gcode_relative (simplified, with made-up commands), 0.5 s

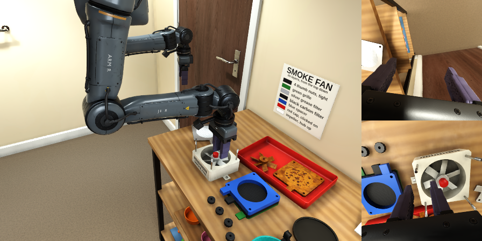R 308 -180 918, 0 1 -100, -34 94 0, 34. L 240 314 991, 0 0 -100, 0 100 0, 94. Base. Camera 89 -836 1482, 10 84 -54, 99 -12 0

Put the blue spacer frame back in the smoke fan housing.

T1 G91 G1 X-5.8 Y-90.5 Z-31.2
